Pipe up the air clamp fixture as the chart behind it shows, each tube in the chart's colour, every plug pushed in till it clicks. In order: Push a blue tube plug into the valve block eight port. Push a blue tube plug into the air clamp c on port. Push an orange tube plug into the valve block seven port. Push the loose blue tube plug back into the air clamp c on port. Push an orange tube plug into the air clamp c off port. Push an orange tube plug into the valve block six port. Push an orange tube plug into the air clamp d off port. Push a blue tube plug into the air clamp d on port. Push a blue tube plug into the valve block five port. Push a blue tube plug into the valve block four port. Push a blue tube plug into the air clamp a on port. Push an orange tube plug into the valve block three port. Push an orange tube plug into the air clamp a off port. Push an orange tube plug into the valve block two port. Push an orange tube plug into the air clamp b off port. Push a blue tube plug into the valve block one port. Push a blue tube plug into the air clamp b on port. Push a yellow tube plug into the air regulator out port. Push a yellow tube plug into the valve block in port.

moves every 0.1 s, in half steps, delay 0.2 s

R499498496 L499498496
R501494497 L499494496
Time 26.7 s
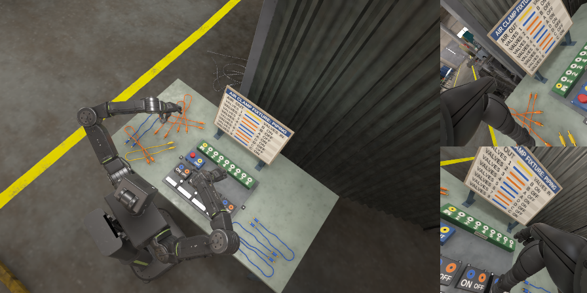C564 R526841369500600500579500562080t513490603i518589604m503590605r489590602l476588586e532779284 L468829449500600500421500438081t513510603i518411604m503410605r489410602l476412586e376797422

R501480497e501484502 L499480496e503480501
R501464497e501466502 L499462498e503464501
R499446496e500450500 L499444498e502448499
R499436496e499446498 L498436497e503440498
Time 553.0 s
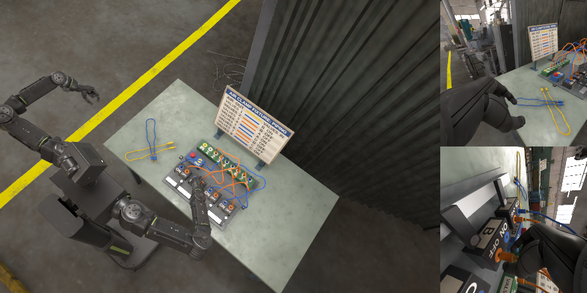C564 R510893379549575545433500574012t512522604i513557605m505537562r492534555l482533550e509816283 L362833467535582454420500440014t512480604i513442605m505464562r492466555l482467550e289791412

Rt500504500i500496500
Ri500496500
Rt500499500i500496500
Rt501505499i501495499
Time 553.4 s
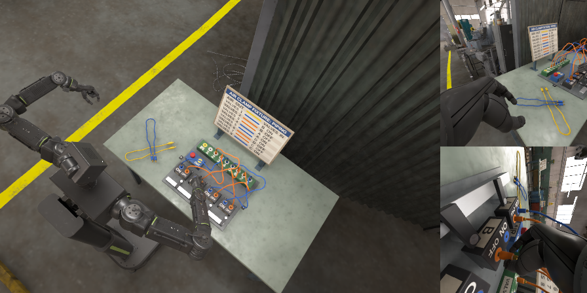C564 R511893379549575545433500574005t512527605i513552605m505537562r492534555l482533550e509815284 L362833467535582454420500440014t512480604i513442605m505464562r492466555l482467550e289791412

Rt502517494i503485494m500500498r500500498l500500498
Rt504527488i505476488m500500497
Rt504529486i505475486r500500497
Ri505474486m500500497l501500498
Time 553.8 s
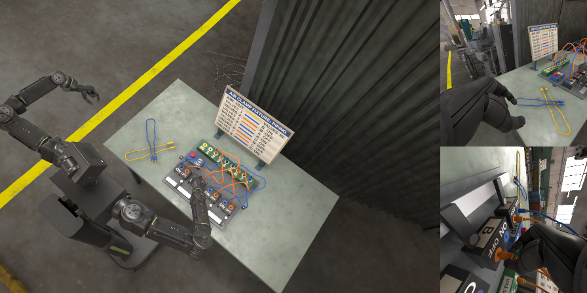C564 R511893380549575545433500574003t513528604i514550605m505537561r492534554l482533549e509815284 L362833468535582454420500440014t512480604i513442605m505464562r492466555l482467550e289791412

Rr500500498
Rm500500497r500500498l501500498
Rr499500498l500500498
hold
Rm500500498r500500498l500500498
hold
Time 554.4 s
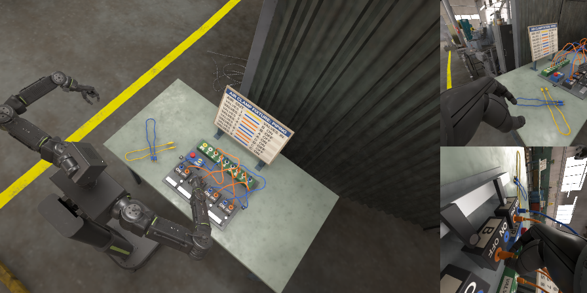C564 R511893380549575545433500574002t513529604i513549605m505537556r492534550l483533546e509815284 L362833467535582454420500440014t512480604i513442605m505464562r492466555l482467550e289791412

hold
R500502497m500500498r500501499l500501499
R498506496
R500510494
R501516493
R503520494t504527488i505474487r499501499l500501499
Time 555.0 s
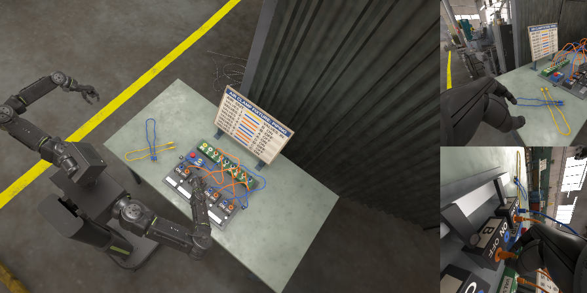C564 R511893379549575545433500574002t512529604i513549605m505537553r492534548l482534544e509816284 L362833467535582454420500440014t512480604i513442605m505464562r492466555l482467550e289791412

R503522494500500500500
R504520496
hold
hold
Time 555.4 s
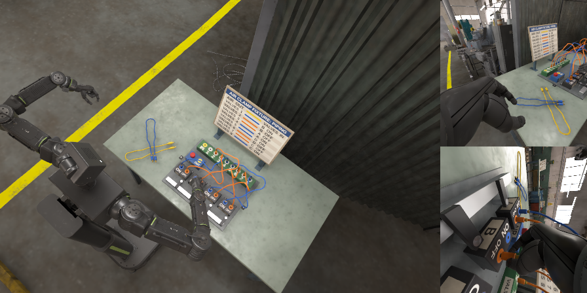C564 R510895379549574545433500574001t508530603i513550605m505537553r491535547l482535543e509817283 L361833467535582454420501440014t512480604i513442605m505464562r492466555l482467550e289791412

hold
hold
R507506496
R508498494
R508500494
